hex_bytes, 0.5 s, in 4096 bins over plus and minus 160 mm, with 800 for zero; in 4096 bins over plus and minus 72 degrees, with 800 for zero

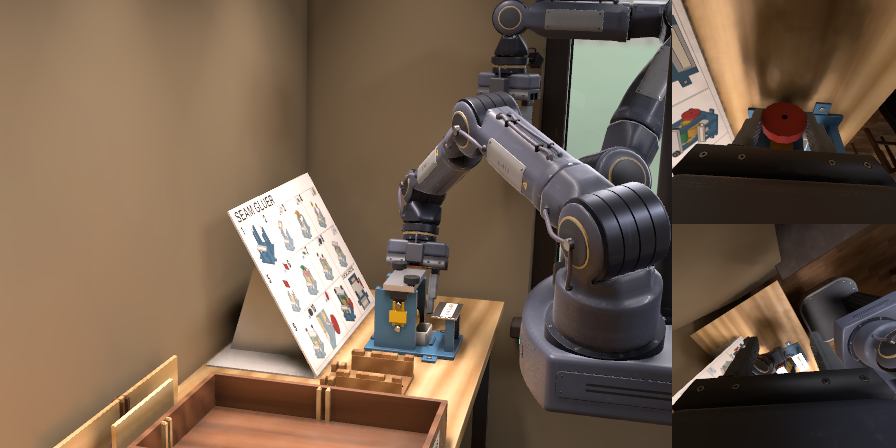R 331 201 1755, 0 100 0, 76 0 -65, 67. L 152 507 1633, -9 94 -33, 96 0 -27, 54. Base. Camera 552, 0 21 98, 100 -2 0

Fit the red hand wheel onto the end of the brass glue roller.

80080080080080080064E78280483A8008008009A3800800800
